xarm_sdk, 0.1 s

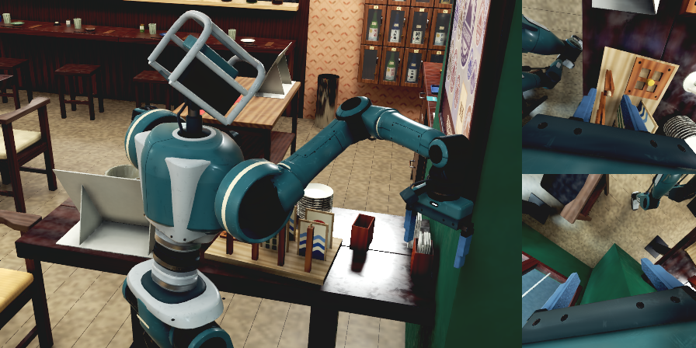R 257 -524 1202, 0 0 -100, 0 100 0, 110. L 314 250 960, 2 0 -100, 86 52 1, 44. Base. Camera -639 -1062 1800, 58 70 -41, 78 -63 3
right.set_servo_cartesian([256.7, -524.3, 1201.9, -180.0, 0.2, -180.0])
right.set_gripper_position(850)
left.set_servo_cartesian([314.2, 249.9, 960.2, 179.2, 0.3, 121.1])
left.set_gripper_position(342)
base.move(0.0, 0.0, 0.0)

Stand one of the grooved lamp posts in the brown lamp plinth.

right.set_servo_cartesian([256.8, -524.2, 1201.9, -180.0, 0.2, -180.0])
left.set_servo_cartesian([313.8, 250.8, 926.2, 179.7, 0.3, 121.1])
base.move(-0.3, 0.0, 0.0)
